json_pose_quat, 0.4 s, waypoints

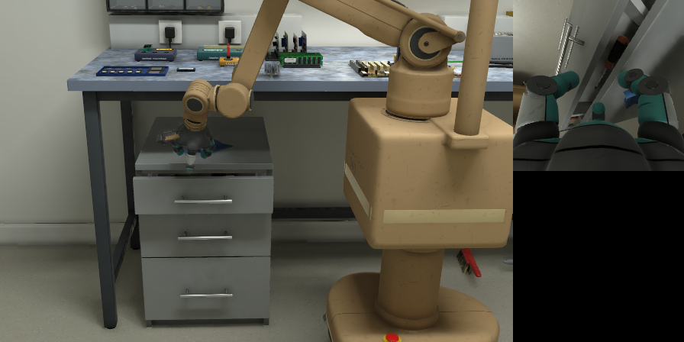R 602 -229 158, 13 -42 -90, -6 -91 41, 60, tips 0 -40 120, 35 20 120, -35 20 119. Camera 491 1389 709, -4 -94 -35, -100 4 1
{"arm": {"position": [0.602, -0.229, 0.158], "rotation": [0.212, 0.975, -0.015, 0.069], "gripper": 0.060, "thumb": [0.000, -0.040, 0.120], "index": [0.035, 0.020, 0.120], "middle": [-0.035, 0.020, 0.119]}}

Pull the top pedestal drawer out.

{"arm": {"position": [0.606, -0.244, 0.124], "rotation": [0.216, 0.975, -0.012, 0.058], "middle": [-0.035, 0.020, 0.120]}}
